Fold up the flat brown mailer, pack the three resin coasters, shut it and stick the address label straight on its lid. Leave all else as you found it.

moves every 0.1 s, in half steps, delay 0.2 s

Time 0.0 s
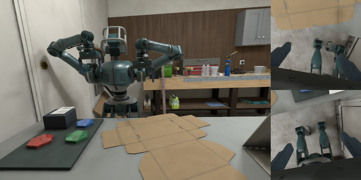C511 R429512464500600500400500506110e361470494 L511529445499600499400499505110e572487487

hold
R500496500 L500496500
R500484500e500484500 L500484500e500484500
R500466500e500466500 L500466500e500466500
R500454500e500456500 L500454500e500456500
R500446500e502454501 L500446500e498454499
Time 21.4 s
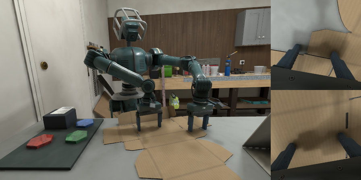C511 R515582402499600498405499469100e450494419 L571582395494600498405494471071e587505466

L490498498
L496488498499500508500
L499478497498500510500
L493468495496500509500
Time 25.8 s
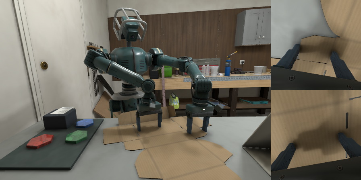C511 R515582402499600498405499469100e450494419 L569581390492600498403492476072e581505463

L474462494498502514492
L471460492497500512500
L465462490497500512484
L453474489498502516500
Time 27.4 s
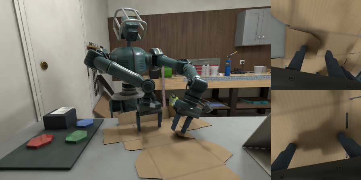C511 R515582402499600498405499469100e450494419 L544577384459591490412458478045e577511462

hold
R496498490505508498492 L505490498503500493506
R489468478505516498460 L511470500505500483520
R481430483503526493460 L517454507507500473500
R470408505503532488460 L514452519507500468528
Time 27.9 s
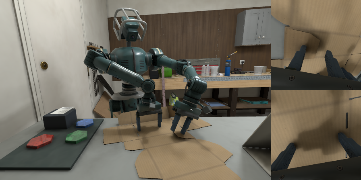C511 R514579399500600500403500475086e448493419 L545575384465593492409464478057e577507461

R456404518505538487460 L493470538507500468500
R446408525508548486460e404438512 L472494562507500473527e519456506
R445426534512566486461e405446519 L461512579507500477500
R446444541514584486500 L459524583507500479500
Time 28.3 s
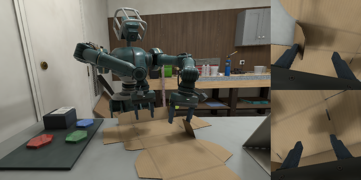C511 R505559402510599502401510504050e431480420 L544568392488599497404487476091e580497461

R444464546516590487500 L470550561504500484500
R440476555518592488500 L482572538503500493500
R436496571517584490500 L492564518
R438514582515576489500e414496545 L497542507
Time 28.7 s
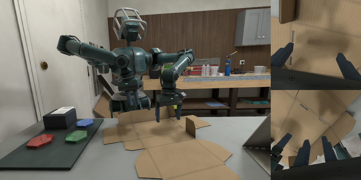C511 R494550411522598502421516559020e409474427 L538576405500600500403500476100e581497462

R442540587515574489500e421526539 L499526502
R453562578511568489500e432562528 L499528502
R472570542493548491500e455578514 L499530502502500501500
R490564509474526489500e481578505
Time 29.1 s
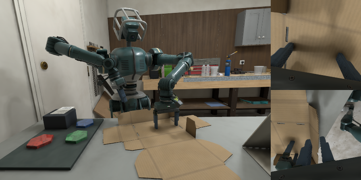C511 R480558431532595496473513595020e392480435 L537582406500600500403500476100e580499461

R497560492463516489500e488582502
R498558488463514491500e497584501 Le496518498
R505550478476508495500
R510540465493502497515
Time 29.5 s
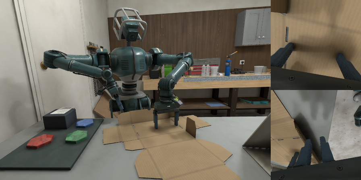C511 R478572433537588469489537592020e389498436 L537582406500600500403500476100e580499461

R506518455
R502494453504498502526
R510482454506498502500
R525480456508498501522
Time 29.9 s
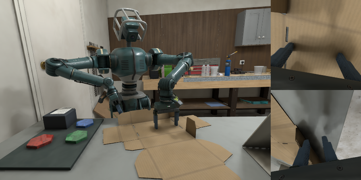C511 R479576425537587467490539592042e389499435 L537582406500600500403500476100e580500461

R543484468508498501500
R558488481508496501500e557482461
R564494496e566490460
R564500507504498502484
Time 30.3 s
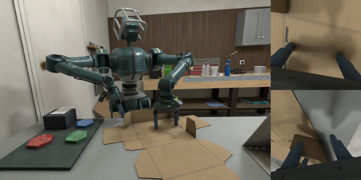C511 R486572419537589472489534593064e397495429 L537582406500600500403500476100e580499461

R554506511512496503500
R547506507522494505469
R537504505527490507500
R530502501529488508490
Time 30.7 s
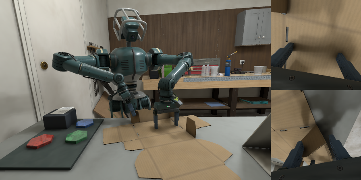C511 R500572421535592482485525596046e410494423 L537582406500600500403500476100e580499461

R523502497530490506479
R518502494528492505464
R510502496522492505500
R503500499512496503490
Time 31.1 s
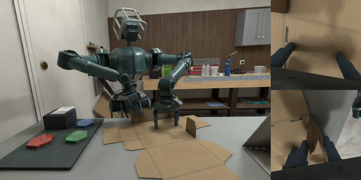C511 R505572421531595505477503597026e417494421 L537582406500600500403500476100e580499461

R498494499502500501500
R496482500496502498520e488480504
R490462492493502497500e480468507
R486444481492500499525
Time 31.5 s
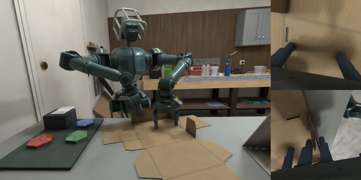C511 R505570421530595508476500597025e417492421 L537582406500600500403500476100e580500461

R482440460492484503500
R477446441492464510527
R478458424489450511500
R481472416488440508500
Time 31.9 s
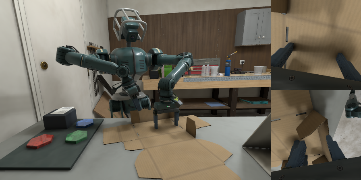C511 R501557414527596505464506593059e414486423 L537582406500600500403500476100e580500461

R484486413486428507500
R488498415484416508500
R490510409482412508500
R489518402482412506500e548510489
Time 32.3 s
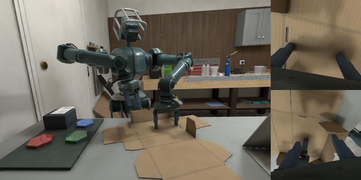C511 R497552398519598507427509568070e419487421 L537582406500600500403500476100e580500461

R488522408482416506500
R490530420483420504500
R491560433488432502500
R488590450494446500500
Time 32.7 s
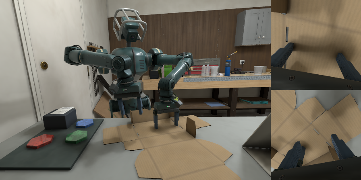C511 R495555379510599504401510509070e428490419 L537582406500600500403500476100e580500461

R491606470496470500500
R496602488
R502580496498498499500
R501552498
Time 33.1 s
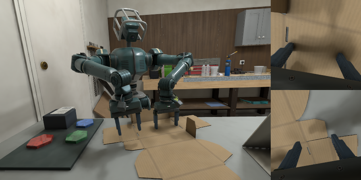C511 R492576371508600502403508476070e434502419 L537582406500600500403500476100e580500461

R502524496
hold
hold
R508508497
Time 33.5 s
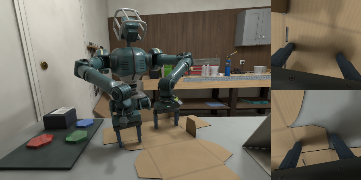C511 R492581371508600501403508476069e436505419 L537582406500600499403500476100e580500461

R518504499
R522504500
R519502501
R513498501
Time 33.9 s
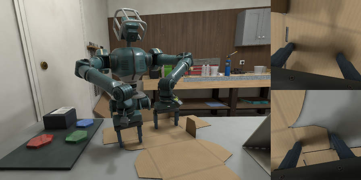C511 R494581371508600501403508476070e438505419 L537582406500600500403500476100e580500461

R513494501
R513486501502500494500
R513478501504500491500
R518468503504500486500
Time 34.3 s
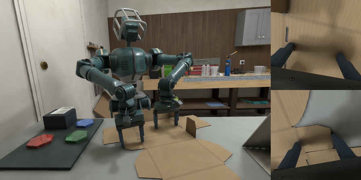C511 R495580371507600501403508476072e437504419 L537582406500600500403500476100e580500461

R524460504504500486493
R528458505503500488500
R536462506504498486489
R544472509504498484500
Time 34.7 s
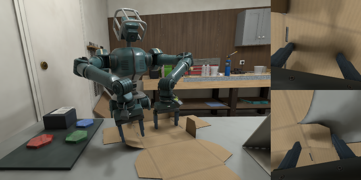C511 R496572371514599503404514477067e434501419 L537582406500600500403500476100e580500461

R554486511505500483489
R559502514506500481500
R562524513507498479494
R556542512507498479500
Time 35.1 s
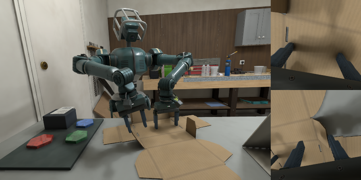C511 R505563373524597505406525477049e435499418 L537582406500600499403500476100e580500461

R543556507508500480500
R529566503507500483500 L499530502
R535540504503500482500
R526528504
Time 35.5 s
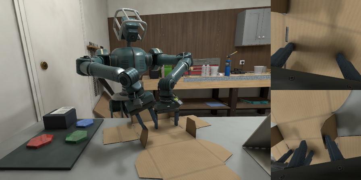C511 R515571376537592510410538478044e439506419 L537582406500600500403500476100e580500462

R516530502502500496500e514510504
R509526499
R503520497
hold
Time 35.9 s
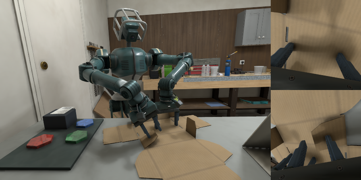C511 R519576377541591510412542478044e441509420 L537582406500600500403500476100e580499461

hold
hold
hold
R500504496
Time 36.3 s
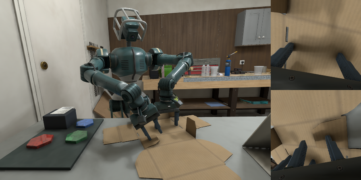C511 R519577377541591510412542478044e442510420 L537582406500600500403500476100e580499461

R500506494
R500508494
hold
hold
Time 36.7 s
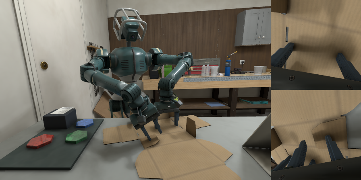C511 R519577377541591510412542478044e442510420 L537582406500600500403500476100e580499461

R495486496498500510506
R492466494496500520520
R486456496493500527500
R477456499493504532540
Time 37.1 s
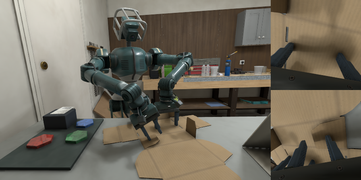C511 R518573376535593508409536477055e443506419 L537582406500600500403500476100e580499461

R468458498502528527500
R465460496510554517500
R462464493512572512500
R462466493514582512518
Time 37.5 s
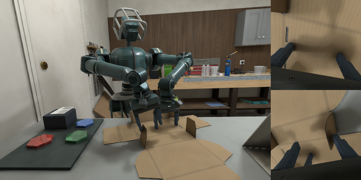C511 R512563377518598504402518498090e442497419 L537582406500600500403500476100e580499461

R471474492514586512500
R480484490513588510500
R485496489512588507500e498484499
R488504486510588506500e502484501
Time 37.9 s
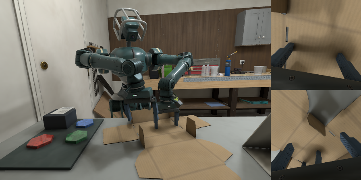C511 R505557376513599503415510552108e438491418 L537582406500600500403500476100e580499461

R494520489510584506500
R497536492510574506500
R495568496507546505500
R495586502
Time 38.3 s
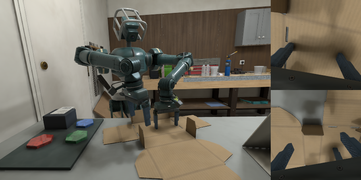C511 R503558374511599502463502593108e439491418 L537582406500600500403500476100e580500461

R494550519504502500500
R493498534506498500500
R489468537508498501500
R489466537512498503500
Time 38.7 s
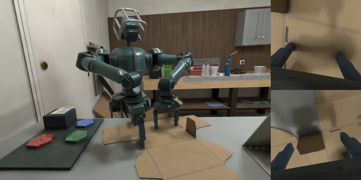C511 R501569378510599504476498597109e437494418 L537582406500600500403500476100e580500461

R489472543514498504500
R488482549515496506500
R487490553515496506500
R487498553514498504500
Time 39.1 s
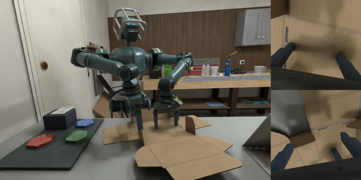C511 R499561385509599509476493597110e432489419 L537582406500600500403500476100e580500461

R486508555
R487518551506500502487
R492528536497500501500
R498536521490500498474e486494503
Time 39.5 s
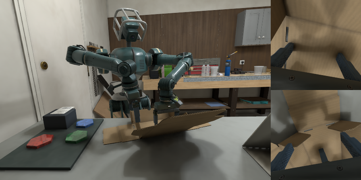C511 R497559395508599513475489596108e426487420 L537582406500600500403500476100e580500461

R501536509488502497500e493496501
R499534502492502499473e496504500
R498536504497500501500e501516498
R498536506501500503476e501516498
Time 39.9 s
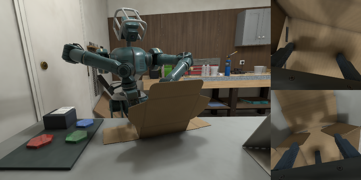C511 R497563398511599502476501597068e423486420 L537582406500600500403500476100e580499461

R498530506e505512498
R497524501
hold
hold
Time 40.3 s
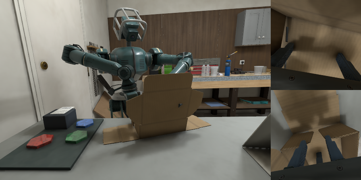C511 R497564398511599501477501597043e423487420 L537582406500600500403500476100e580500461

L499504502
L499478502500500500470
R497520503 L501446503492500499500
L509422504480500496460
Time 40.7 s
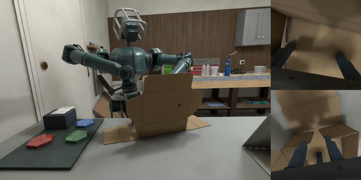C511 R497565398511599502477501597042e423487420 L537581407500600500403500476100e581498462

L519416512470500494460
L530416521466500493460e555424544
L552438530463500491467
L567472536461500490500
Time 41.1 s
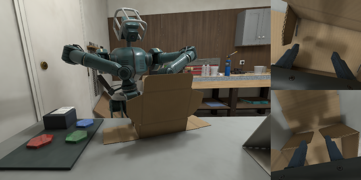C511 R497565398511599502477501597042e423487420 L541562410505598479403500476062e591484469

L559524524466500493500
L540568502474500494490
L521590485484500496500
L507586477493500497486
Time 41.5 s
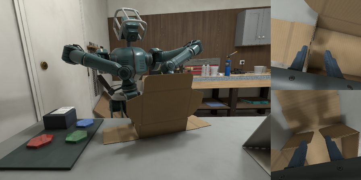C511 R497565398511599501477501597042e423487420 L553562415510590457403499476034e602484479

L501564483
L497534492498502499475
L499516497
hold
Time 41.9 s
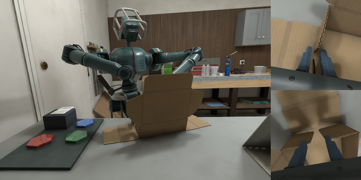C511 R497565398511599502477501597042e423487420 L554578411512587451403500476011e601493476

hold
hold
hold
R497498501 L501512498
R492476499502494501478 L501520498
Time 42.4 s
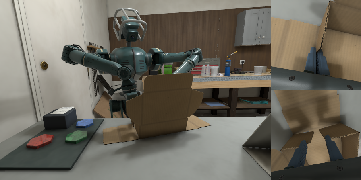C511 R497565398511599501477501597042e423487420 L554578411512587451403500476003e600493475

R469460491499476493500 L503528499
R440454484495456485500 L504536500
R415454480493442480500 L503542499500500500500
R404458480492432477500 L503544499
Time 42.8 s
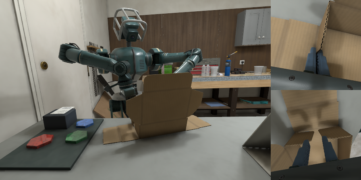C511 R487555397517598503455505589020e413485423 L554579411512588453403500475003e600493475

R404470482486426477500e401512552 L503534499
R408484486481420477500 L504526500494500500500
R416498493477418477500 L504522500492500508500
R419512497474420479500 L504522500489500515500
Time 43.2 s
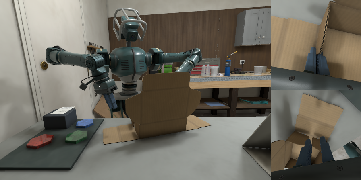C511 R466550394532595506417525550020e391488434 L554580411511588454403499476003e600493475

R434526498476426479500 L504522500490500520500
R451542499481434479500 L503522499490500520500
R471568501489460478500 L503522499489500521500
R490582502499486482500 L502522501490500520500
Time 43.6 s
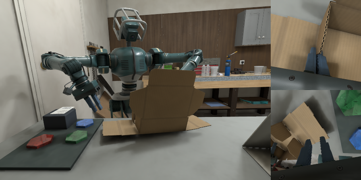C511 R453557394543590510410543498020e380494444 L554580411498587451404484476003e605495480

R497558501502498490500 L500522500491500511500
R501522498
hold
hold
